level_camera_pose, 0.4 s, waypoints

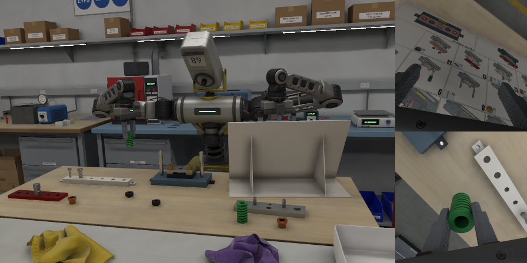R -300 278 1416, -1 100 0, -63 0 -78, 29. L 291 260 1273, 0 100 0, 100 0 10, 110. Base. Camera 467, -1 19 98, 100 4 0
R425570604499600500437500422029 L573565568500600500600500510110 B500500500

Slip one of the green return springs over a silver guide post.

R460566593500600500440500420019
